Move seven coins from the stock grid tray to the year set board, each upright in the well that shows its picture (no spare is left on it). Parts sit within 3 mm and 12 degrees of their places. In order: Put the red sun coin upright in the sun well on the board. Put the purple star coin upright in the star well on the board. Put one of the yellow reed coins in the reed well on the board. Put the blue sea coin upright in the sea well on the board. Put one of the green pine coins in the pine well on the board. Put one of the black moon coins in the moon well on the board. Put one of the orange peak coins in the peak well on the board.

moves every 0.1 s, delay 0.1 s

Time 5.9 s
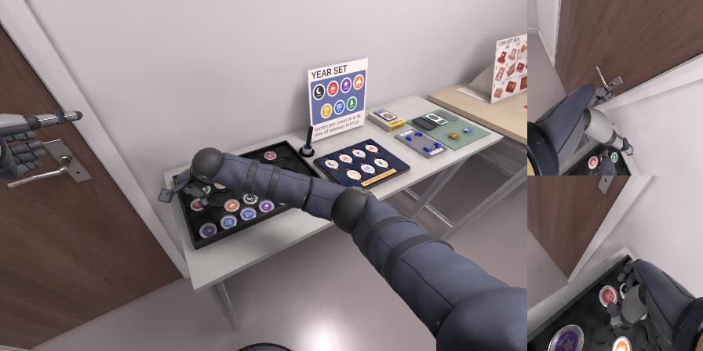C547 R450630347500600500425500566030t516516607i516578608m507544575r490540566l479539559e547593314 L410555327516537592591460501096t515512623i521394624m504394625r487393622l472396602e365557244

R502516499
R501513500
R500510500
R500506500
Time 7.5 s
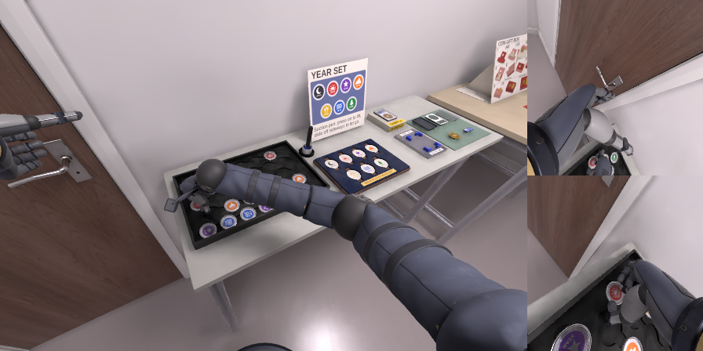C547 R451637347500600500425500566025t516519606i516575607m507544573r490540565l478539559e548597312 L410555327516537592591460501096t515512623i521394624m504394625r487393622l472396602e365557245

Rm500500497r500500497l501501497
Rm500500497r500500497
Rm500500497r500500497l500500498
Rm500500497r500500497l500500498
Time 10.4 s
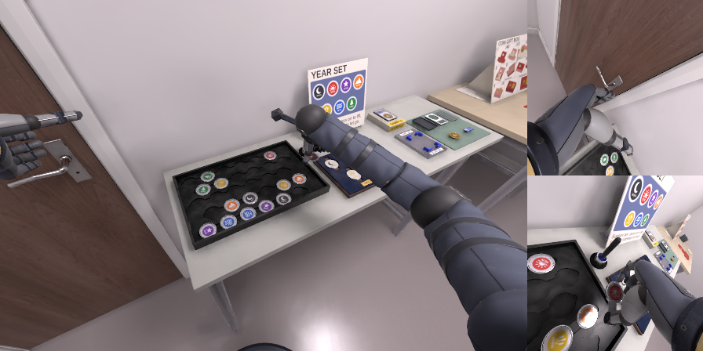C547 R541620385500600500557500582026t516519607i517575607m507545563r490543556l478542551e586588311 L410555327516537592591460501096t515512623i521394624m504394625r487393622l472396602e365557244

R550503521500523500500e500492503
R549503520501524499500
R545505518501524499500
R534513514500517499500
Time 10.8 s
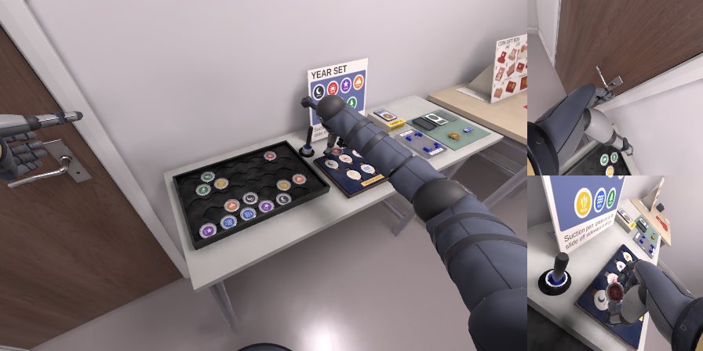C547 R563622395500600500583501556026t516519607i517575607m507545563r490543556l478542551e585585313 L410555327516537591591460501096t515512623i521394624m504394625r487393622l472396602e365557244

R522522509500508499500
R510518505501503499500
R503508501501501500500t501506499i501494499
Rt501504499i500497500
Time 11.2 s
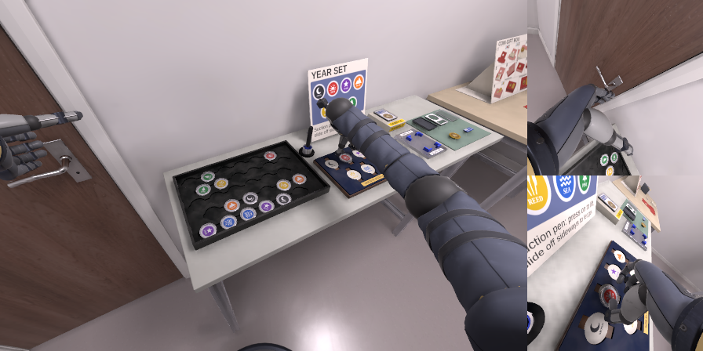C547 R574628400500600500591500542019t516523606i517570606m507545563r490543556l478542551e582585314 L410555327516537591591460501096t515512623i521394624m504394625r487393622l472396602e365557244

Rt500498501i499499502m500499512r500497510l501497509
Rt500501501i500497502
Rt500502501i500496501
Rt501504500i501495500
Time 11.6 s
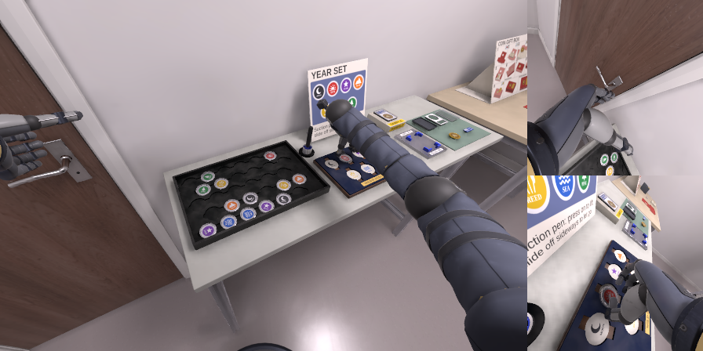C547 R574629400500600500591500541015t517525606i517567608m507543572r490540564l479539558e582585314 L410555327516537592591460501096t515512623i521394624m504394625r487393622l472396602e365557244

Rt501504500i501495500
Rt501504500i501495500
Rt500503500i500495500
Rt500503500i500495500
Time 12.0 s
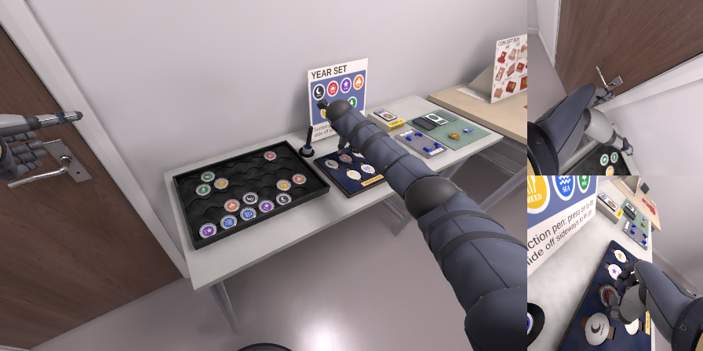C547 R574629400500600500591500542007t518530607i518561608m507544575r490540566l479539560e582585314 L410555327516537592591460501096t515512623i521394624m504394625r487393622l472396602e365557244

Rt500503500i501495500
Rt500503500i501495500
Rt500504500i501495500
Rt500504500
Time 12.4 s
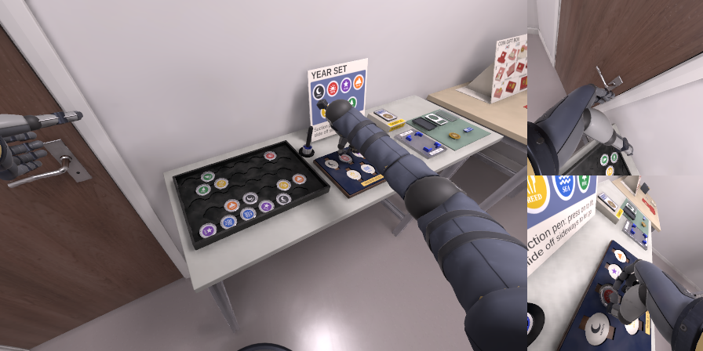C547 R574629400500600500591500542000t518534607i519554608m507544575r490540566l479539560e582585314 L410555327516537592591460501096t515512623i521394624m504394625r487393622l472396602e365557244

Rt500501500i499503500
R499500500t500491501i498515500
R498500500t499482500i497523500
R498500499t497483501i497521499
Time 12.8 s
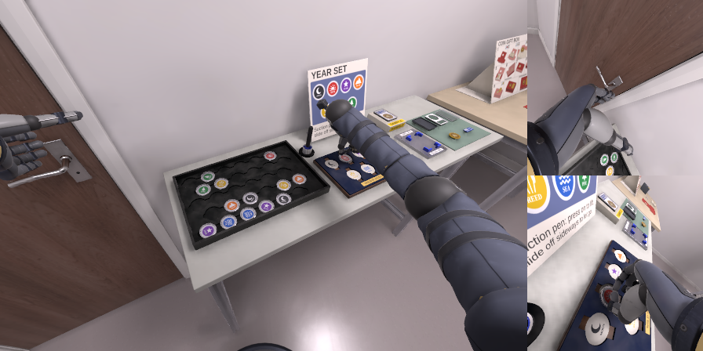C547 R574629400500600500591500542001t518534607i519557608m507544575r490540566l479539560e582585314 L410555327516537592591460501096t515512623i521394624m504394625r487393622l472396602e365557244

R498500499t498488501i498512499
Rt498494500
R499500500
Rt501499499
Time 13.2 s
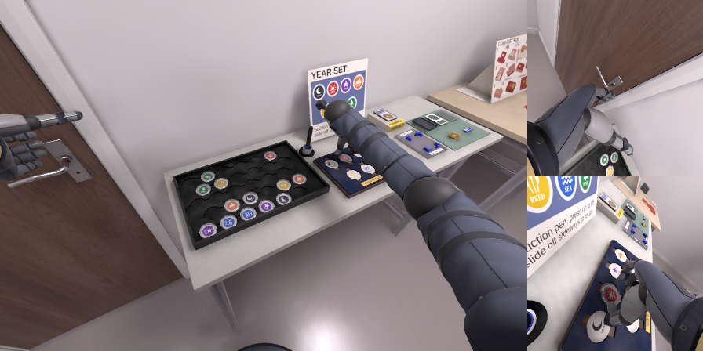C547 R573629399500600500591500542029t515516608i516578607m507544575r490540566l479539560e582585314 L410555327516537592591460501096t515512623i521394624m504394625r487393622l472396602e365557244

hold
hold
R500500499500495500500
R499502499500488500500
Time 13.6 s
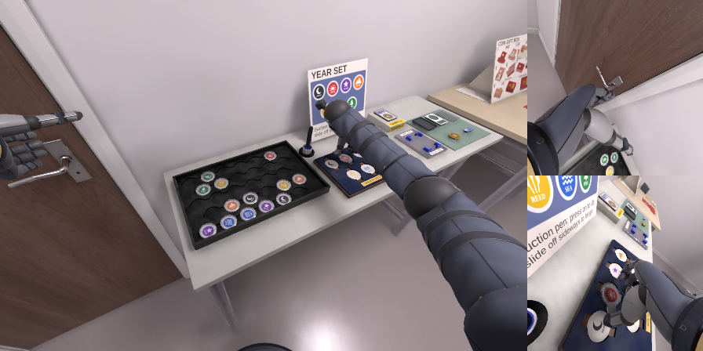C547 R573629399500600500591500541030t516516607i516578607m507544575r490540566l479539560e582585314 L410555327516537592591460501096t515512623i521394624m504394625r487393622l472396602e365557244

R499503499500484500500
R499503498500483500500
R499503498500483500500
R499503499500483500500
